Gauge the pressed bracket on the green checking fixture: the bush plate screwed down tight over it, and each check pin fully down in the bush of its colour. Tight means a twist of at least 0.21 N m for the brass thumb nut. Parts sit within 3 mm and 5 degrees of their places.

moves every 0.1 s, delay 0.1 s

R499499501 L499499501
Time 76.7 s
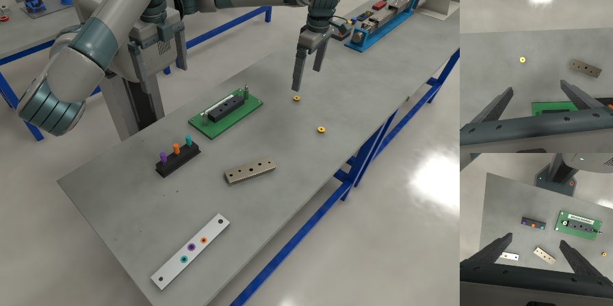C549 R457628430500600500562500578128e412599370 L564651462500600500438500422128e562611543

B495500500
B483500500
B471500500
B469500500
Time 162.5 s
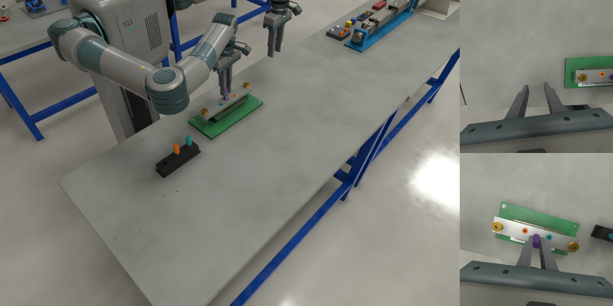C549 R497686490500600500439500421018e460625414 L547672539500600500436500423040e543615622

R499505500
R498505500
R498505500
R498506500
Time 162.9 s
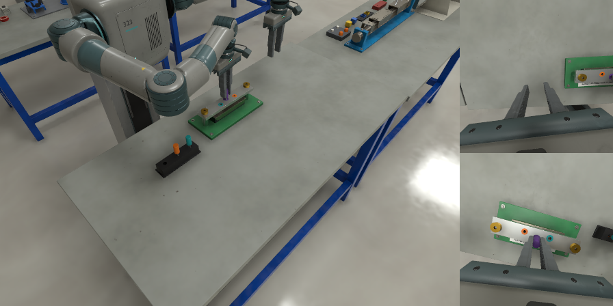C549 R497688490500600500439500421018e460626414 L547672539500600500436500423040e543615622

R499506500
R499506500
R499504500
hold
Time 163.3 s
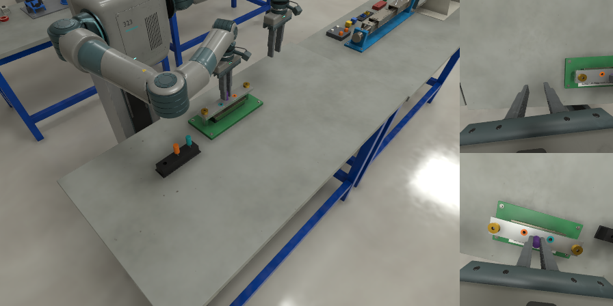C549 R497691490500600500439500421018e460628414 L547672539500600500436500423040e543615622

hold
R499499500
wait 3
R499499500500500500515
R499499500500500500512
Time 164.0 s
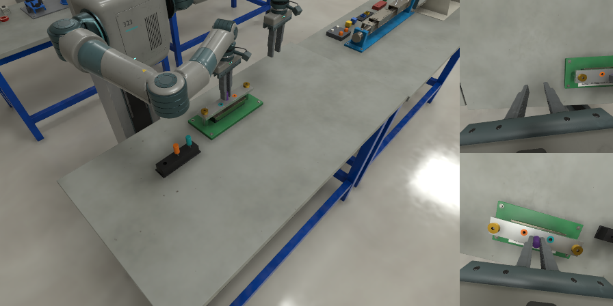C549 R497691490500600500439500421033e460628414 L547672539500600500436500423040e543615622

hold
hold
R498495500
R498486500
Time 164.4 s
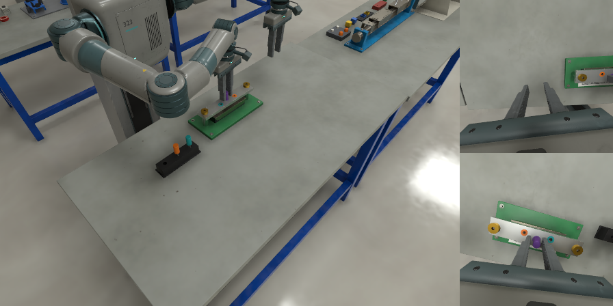C549 R497690490500600500439500421030e460628414 L547672539500600500436500423040e543615622

R497476497500499499500
R493470490500496499500
R485471477500492500500
R475477460500488500500
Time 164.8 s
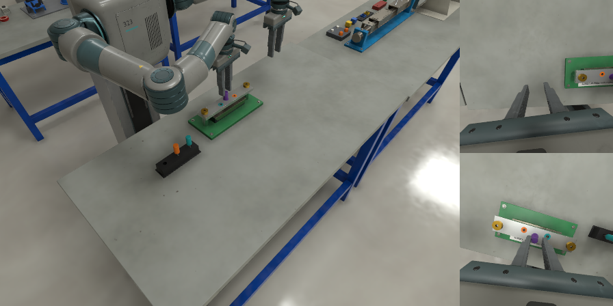C549 R495681487501600500443500418030e457622411 L547672539500600500436500423040e543615622

R468485447500485500500
R463492439500483500500
R462497436500482501500
R461500436500481501500
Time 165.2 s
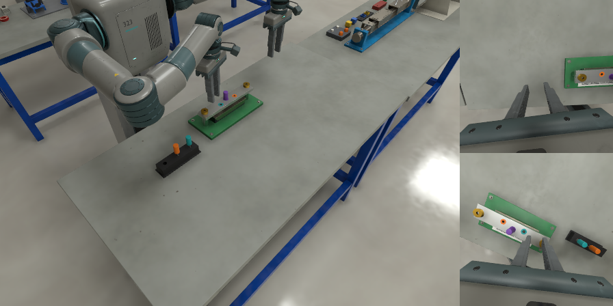C549 R483677466501600500461501408030e440621394 L547672539500600500436500423040e543615622

R461502437500482501508
R462505439499482501500
R466509445499484501500
R473514456499486501500
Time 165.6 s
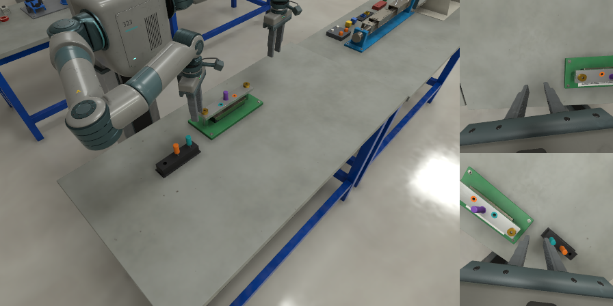C549 R470679444501600500482500402038e416625379 L547672539500600500436500423040e542615623

R481517468500490500500
R488518481500494500500
R494515491499497500500
R497511498
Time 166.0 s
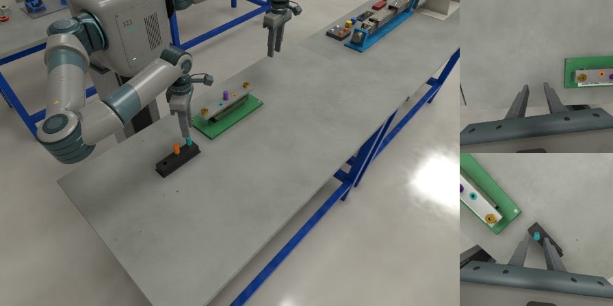C549 R465685435501600500492500400038e405629376 L547672539500600500436500423040e542615623

R499506500
R499502500500500500500
hold
hold
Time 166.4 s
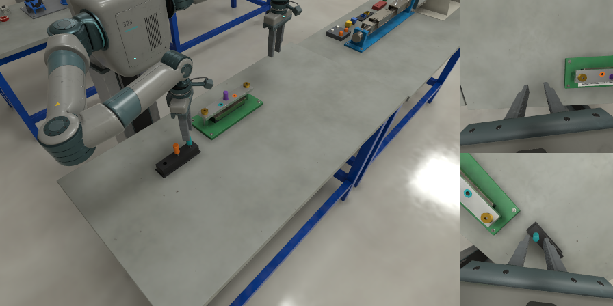C549 R465687435500600500493500400038e405630376 L547672539500600500436500423040e542615623

hold
R499509501
R500519501
R499525501
R499523500e499511501
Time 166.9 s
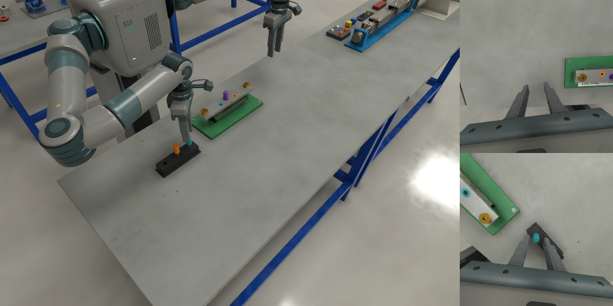C549 R465691435500600500492500400038e405634376 L547672539500600500436500423040e542615623

R498515500e498507500
R499506500
hold
R499499500500500500471
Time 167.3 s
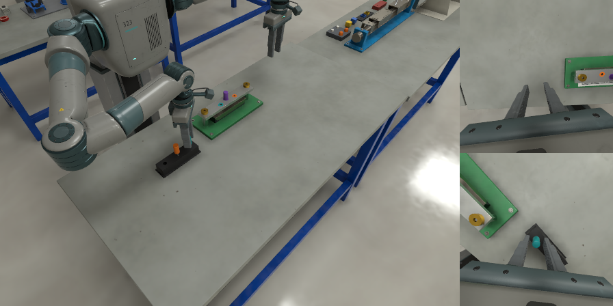C549 R465696435500600500492500400038e405636376 L547672539500600500436500423040e542615623

hold
hold
hold
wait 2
R499489500
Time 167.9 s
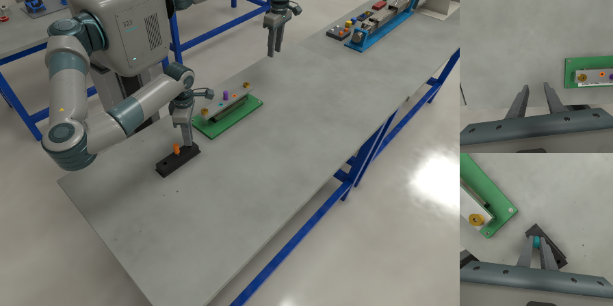C549 R465696435500600500492500400018e405636376 L547672539500600500436500423040e542615623

R499477500
R499465501500499500500
R500459503500498500500
R505455511500493500500
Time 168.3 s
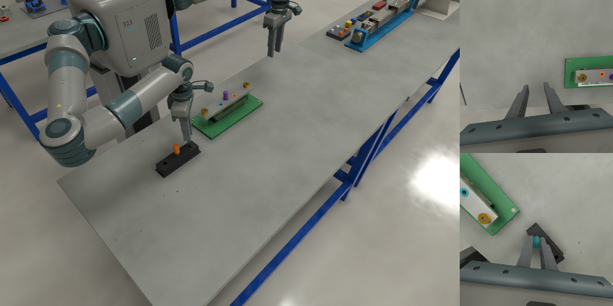C549 R465686436500600500494500400018e406629376 L547672539500600500436501423040e542615623

R512455523500489500500
R521462539500485500500
R529472552500484500500e560478528
R534484560500483500500
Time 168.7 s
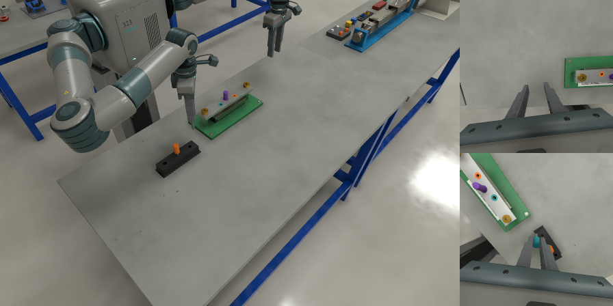C549 R472672447500600500510500400018e421620382 L547672539500600501436501423040e542615623

R535493563500483500500e564481540
R534499562501483500500e558482542
R532502558501484499500e551486542
R527506549501486499500
